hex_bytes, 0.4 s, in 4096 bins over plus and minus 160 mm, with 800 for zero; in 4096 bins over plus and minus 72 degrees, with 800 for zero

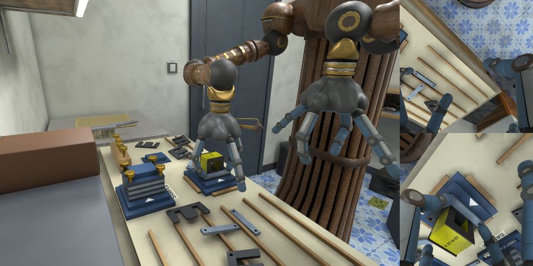R 59 317 631, -1 100 0, -87 0 -48, 75, tips 0 -46 179, 121 0 175, 0 48 179, -122 0 175. L 297 206 503, 0 100 0, 87 0 49, 88, tips 0 54 179, 146 0 157, 0 -54 179, -146 0 158. Camera 391, 1 31 95, 100 -2 0

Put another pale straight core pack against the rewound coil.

7F98058178008008008FD80070483593280072B80293584E7008007508008008008008008008C8800800800800800800800800800800800800
